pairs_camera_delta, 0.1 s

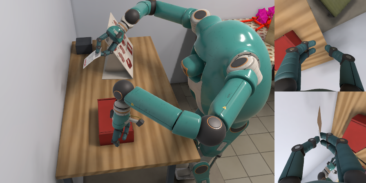R -179 -188 1198, -66 74 -11, 58 60 55, 0, tips 0 -8 145, 12 4 145, -12 7 147. L -68 184 973, -10 80 59, -35 53 -77, 24, tips 0 21 145, 12 -20 147, -12 -20 147. Base. Camera 915, 0 -78 -62

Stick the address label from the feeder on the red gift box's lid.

R: position x=+19 y=+46 z=-18 rotation rx=-0.5 ry=-1.8 rz=-0.1 thumb thumb_x=+0 thumb_y=+6 thumb_z=-3 index index_x=+0 index_y=-6 index_z=-3 middle middle_x=+0 middle_y=-4 middle_z=-2 | L: position x=-18 y=-16 z=+25 rotation rx=-0.5 ry=+0.2 rz=-1.8 grip=+1 thumb thumb_x=+0 thumb_y=+1 thumb_z=+0 index index_x=+0 index_y=-1 index_z=+0 middle middle_x=+0 middle_y=-1 middle_z=+0 | base forward=+0 left=+0 turn_left=+0.0
